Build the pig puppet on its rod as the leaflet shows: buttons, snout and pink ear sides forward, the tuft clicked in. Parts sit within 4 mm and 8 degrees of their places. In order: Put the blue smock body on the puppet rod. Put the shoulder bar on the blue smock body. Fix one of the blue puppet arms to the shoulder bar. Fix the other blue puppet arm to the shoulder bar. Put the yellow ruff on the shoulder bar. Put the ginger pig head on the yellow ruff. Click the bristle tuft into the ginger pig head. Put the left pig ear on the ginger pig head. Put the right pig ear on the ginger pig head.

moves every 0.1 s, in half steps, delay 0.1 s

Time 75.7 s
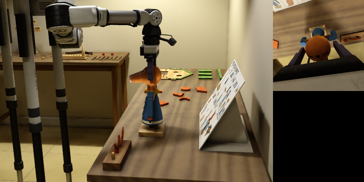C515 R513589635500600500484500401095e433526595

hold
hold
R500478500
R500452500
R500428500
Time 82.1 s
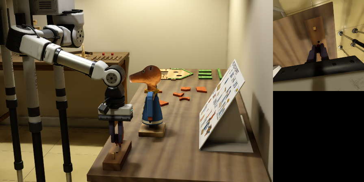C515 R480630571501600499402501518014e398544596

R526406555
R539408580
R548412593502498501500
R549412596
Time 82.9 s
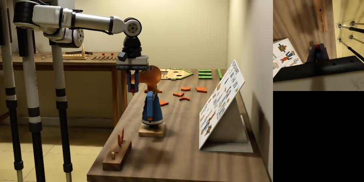C515 R496592602500600499402500517014e405523598

R547412595e563492493
R547416595e570478499
R547430595e576484499
R546448593e582496499
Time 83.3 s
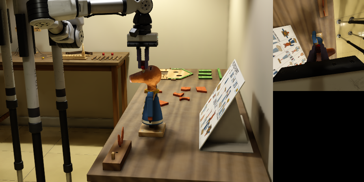C515 R506575621500600500401500517014e417520597

R539472576e569502501
R528488555e549494505
R514496528e526494504
R505498510
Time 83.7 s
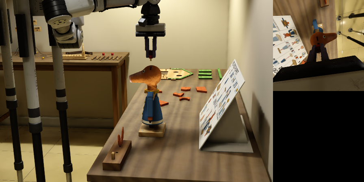C515 R513569635500600500401500517014e431519598

hold
hold
R499512502
R499524502
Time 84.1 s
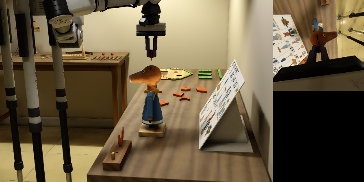C515 R513569636500600500401500517014e432518598

R499528502501500498500
R502524501
R500522500
R500522500
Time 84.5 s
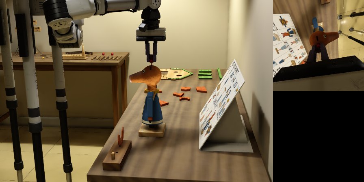C515 R513574636501600501401501517014e432521597

R500516500
R500506500
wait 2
R500510500
R500514500
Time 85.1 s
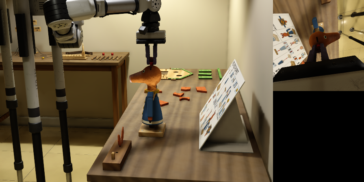C515 R513576636501600500401501517014e432521597

R500520500
R500522500
R500514500
R500506500
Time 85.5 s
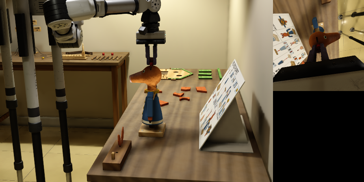C515 R513577636501600500401501517014e432522596

R500500500
R500494500
R500492500
hold
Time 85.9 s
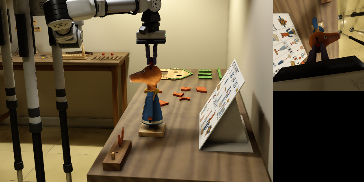C515 R513576636501600501401501517014e432521597

hold
hold
R500506500
R500510500
hold
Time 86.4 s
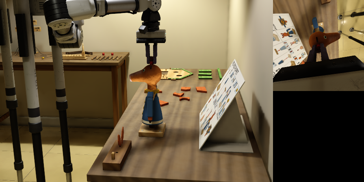C515 R513576636501600500401501517014e432521597

hold
R500504500500500500514
hold
hold
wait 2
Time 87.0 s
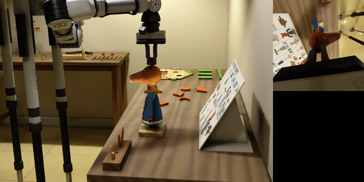C515 R513577636501600500401501517014e432521597

hold
hold
hold
R500474500
R497452497
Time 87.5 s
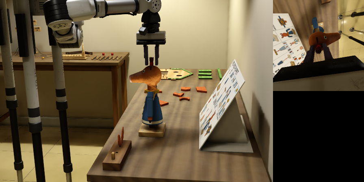C515 R513577636501600501401501517028e432522597

R484444478
R470460457e458500499
R455504431
R446554420
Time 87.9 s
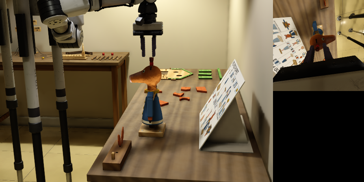C515 R509568630501600500401501517028e427519597

R446592420499502502500
R452608428499502502507
R454614433
R454614433
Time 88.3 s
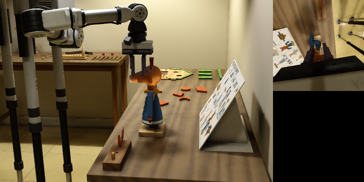C515 R499586615500600501402500518028e412529595

R454614433
R456614433e448564504
R459608438497500501500e458558505
R462596443e464548507
